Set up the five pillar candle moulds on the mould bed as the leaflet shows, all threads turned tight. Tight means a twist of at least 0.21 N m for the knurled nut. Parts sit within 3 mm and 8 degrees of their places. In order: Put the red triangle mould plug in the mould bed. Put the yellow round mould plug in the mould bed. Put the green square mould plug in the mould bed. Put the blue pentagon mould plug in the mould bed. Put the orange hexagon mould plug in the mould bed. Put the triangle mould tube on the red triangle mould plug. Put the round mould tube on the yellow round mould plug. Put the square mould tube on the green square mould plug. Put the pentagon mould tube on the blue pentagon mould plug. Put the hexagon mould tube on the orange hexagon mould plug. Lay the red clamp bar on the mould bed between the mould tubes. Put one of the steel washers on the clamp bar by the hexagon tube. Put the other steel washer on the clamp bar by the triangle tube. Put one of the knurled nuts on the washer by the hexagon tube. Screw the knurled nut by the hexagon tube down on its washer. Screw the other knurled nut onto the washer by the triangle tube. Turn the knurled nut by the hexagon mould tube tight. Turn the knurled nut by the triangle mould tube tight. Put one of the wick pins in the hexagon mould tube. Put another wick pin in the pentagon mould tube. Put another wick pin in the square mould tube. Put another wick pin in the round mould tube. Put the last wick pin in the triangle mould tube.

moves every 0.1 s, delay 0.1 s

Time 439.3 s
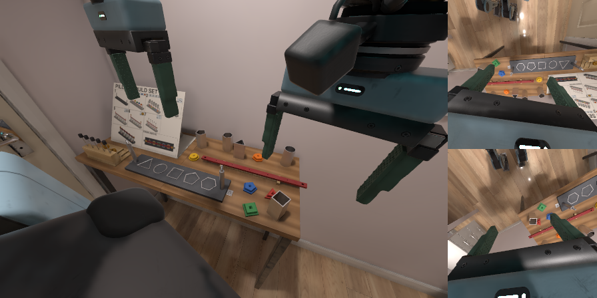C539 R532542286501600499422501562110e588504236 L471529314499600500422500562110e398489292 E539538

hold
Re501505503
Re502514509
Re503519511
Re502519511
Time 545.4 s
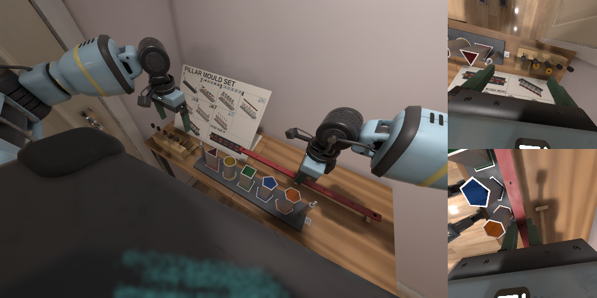C551 R558610310501600500555500583020e612540257 L459594353500600500416500555110e390546318 E528551

R453481509500499500500
R452482508
R453485508
R455489508
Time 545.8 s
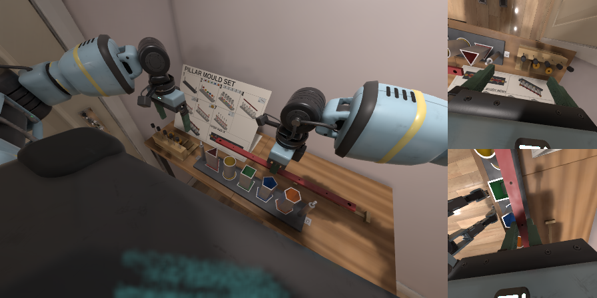C551 R537603313501600499555500584020e598537268 L459594353500600500416500555110e391546318 E528551

R461496507e469496516
R473504505
R485509502 L500500500
R494510501
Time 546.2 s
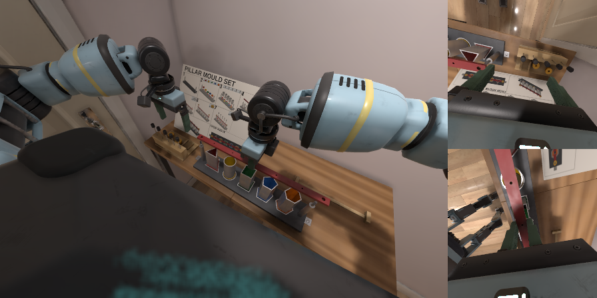C551 R524603315501600500555500584020e587537273 L459594353500600500416500555110e391546318 E528551

R499508500
hold
R500500500
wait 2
R500502501
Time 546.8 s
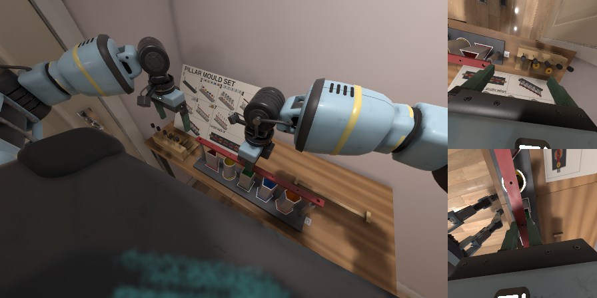C551 R524606316501600500555500584020e587538273 L459594353500600500416500555110e390546318 E528551

R500504501
R500505500
R500504500
hold
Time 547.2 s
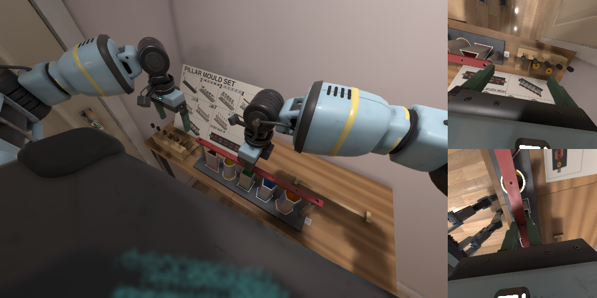C551 R524608316501600500555500584020e586539273 L458594353500600500416500555110e390546318 E528551

hold
hold
R500504500
R500510500
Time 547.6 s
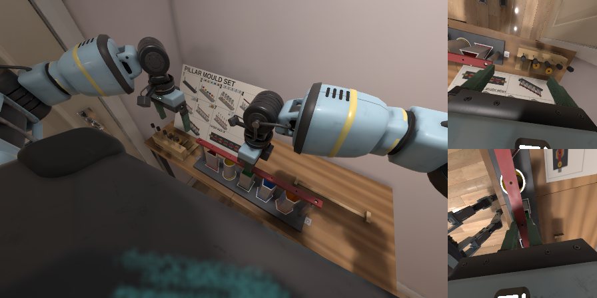C551 R524609316501600500555500584020e586540273 L459594353500600500416500555110e390546318 E528551

R500512500
R500510500
R500506500
hold
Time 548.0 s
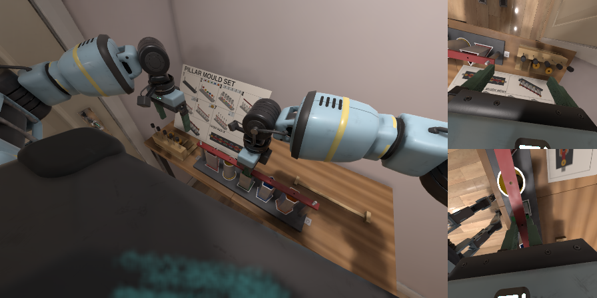C551 R524613316501600500555500584020e586542274 L458594353500600500416500555110e390546318 E528551

hold
R500500500500499500518 L500506502500500500460
R501499499 L501513503499500500460
R503493498500498500500 L501523505499500500460
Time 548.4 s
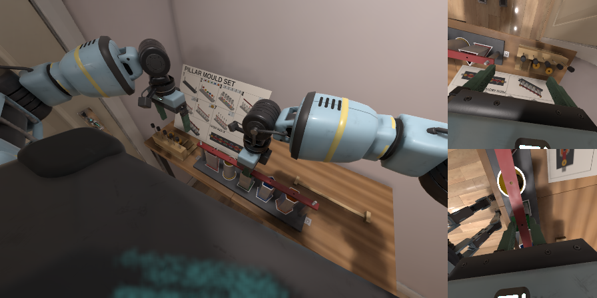C551 R524613316501600500554500584038e586542274 L459597354500600500416500555092e391547318 E528551

R507486495500495500500 L501530506499500500460
R518484487500488500500 L502537507500500500460
R528485480500481500500 L502542507500500500474
R535487475500476500500 L502543506
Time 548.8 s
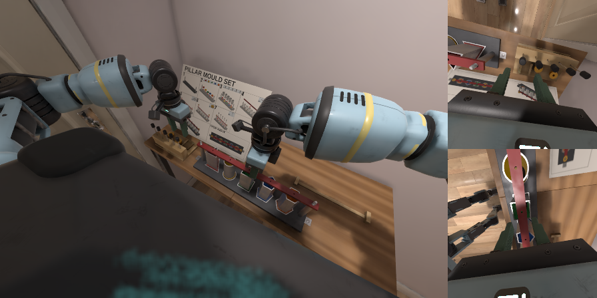C551 R531607310501600500538500592038e595538269 L459613357500600498417501555037e393552319 E528551

R539487471500472500500 L501541505500499501500e507509504
R540489470499471500500 L501533503
R541491470499471500500 L501523502500500500500
R541492470499471500500 L500514500
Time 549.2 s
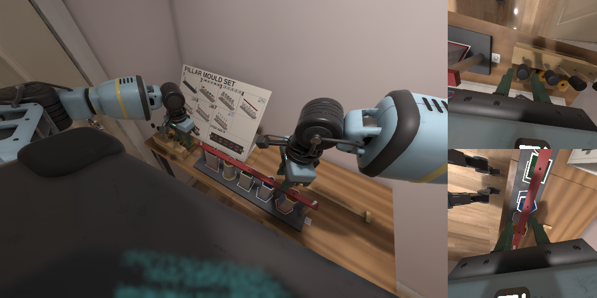C551 R549602298500600500495500600038e613536256 L460628358499600498416500555037e396556321 E528551

R541492470500471500500e533493461
R541492470500471500500e531495458
R541493469499471500500e529499455
R541494470499471499500
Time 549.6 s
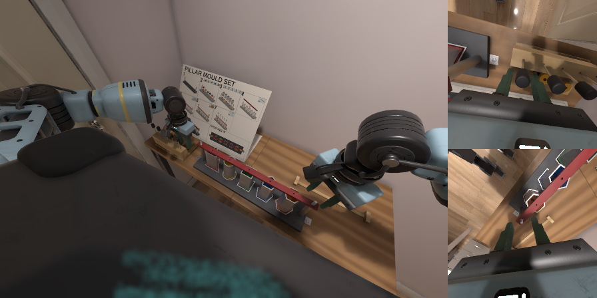C551 R567598284499600500453500588038e628534237 L460629358499600498416500555037e396556321 E528551

R541494470499470499500
R541494470499470500500
R541494470500471500500
R541495470500471500500
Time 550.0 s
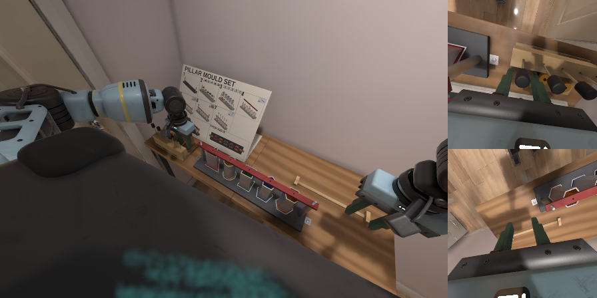C551 R586596271499600499419500559038e637536214 L460629358499600498416500555037e396556321 E528551

R541496470499470499500e508503446
R540497471499471499500
R537497473500473499500
R529499478500479500500
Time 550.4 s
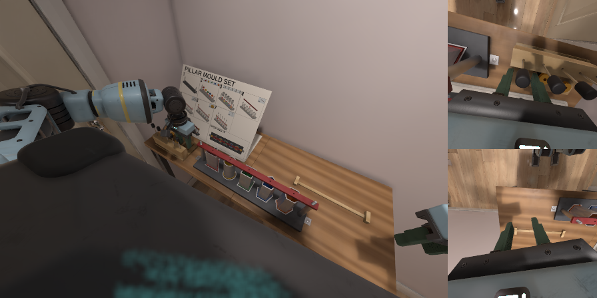C551 R603594258500600499402500519038e639539190 L460629358499600498416500555037e396556321 E528551

R520501485499485500500
R510502493499492500500
hold
R500500500500500499500
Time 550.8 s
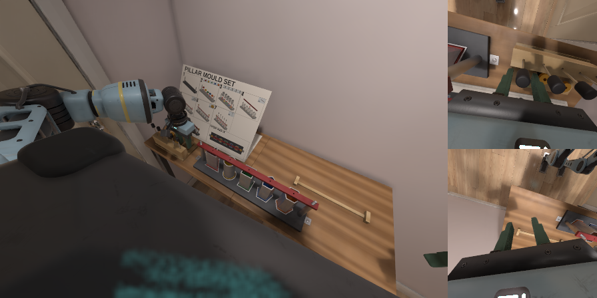C551 R609594254499600498400499505038e639541184 L460629358499600498416500555037e396556321 E528551

hold
hold
L500504499
R500500501 L500509499
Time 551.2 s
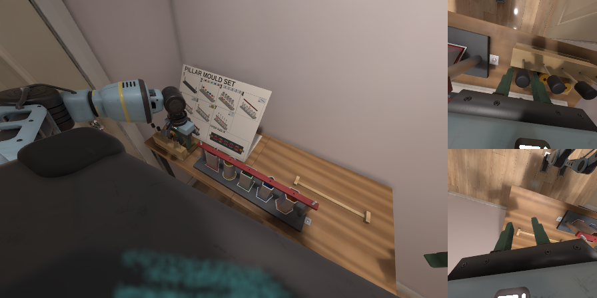C551 R609594254500600499400500505038e638541184 L460630358499600498416500555037e396557321 E528551

L499512499
L499512499
L499511499
L500511499
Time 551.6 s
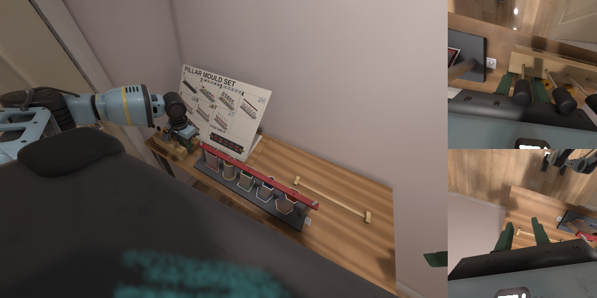C551 R609594254500600499400500505038e639541184 L459635358499600498416500555037e396558321 E528551

L500510500
L500508501
L500504500
hold
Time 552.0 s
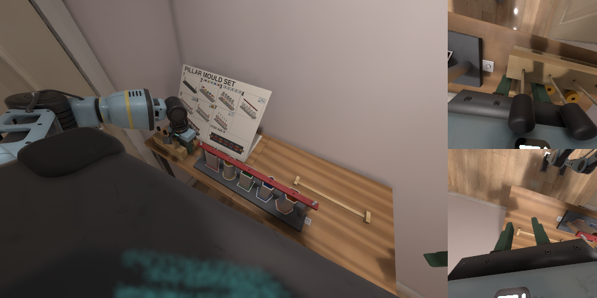C551 R609594254500600499400500505038e639541184 L459638358499600498416500555038e397560321 E528551

hold
hold
L500501500500500500472
hold
hold
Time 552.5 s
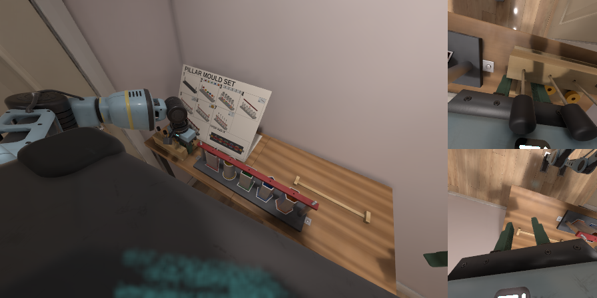C551 R609594254500600499400500505038e639541184 L460638358499600498416500555022e397560322 E528551

hold
hold
hold
L499493500500500500495
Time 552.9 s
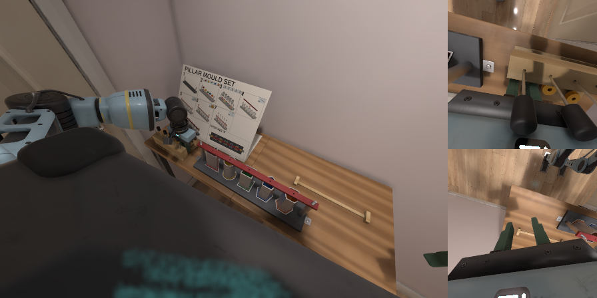C551 R609594254500600499400500505038e639541184 L460638358499600498416500555014e397560321 E528551

L500480500
L501466500
L502456499
L506454496
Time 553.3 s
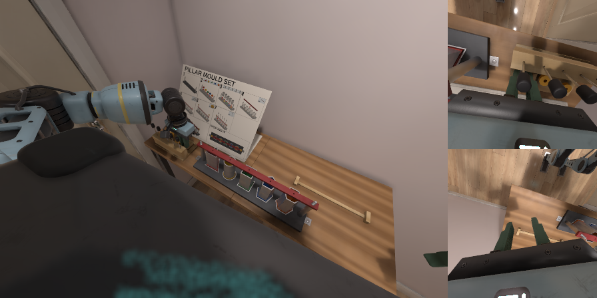C551 R609594254500600499400500505038e639541184 L460624358499600499416500555014e395555320 E528551

L513458492e503486504
L521464486
L530468481500501500500
L536473477
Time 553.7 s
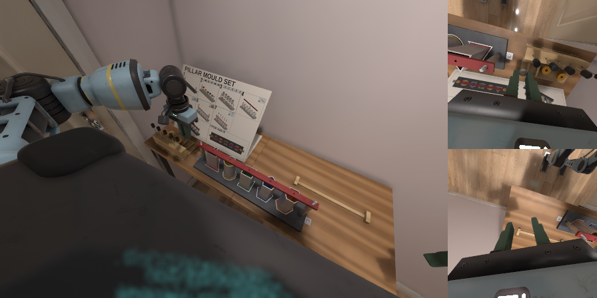C551 R609594254500600499400500505038e639541184 L469607352499600499417500555014e398551323 E528551

L540478474499501500500
L542483473499501500500
L543488472500501500500e535495517
L544491472500502500500e539495516
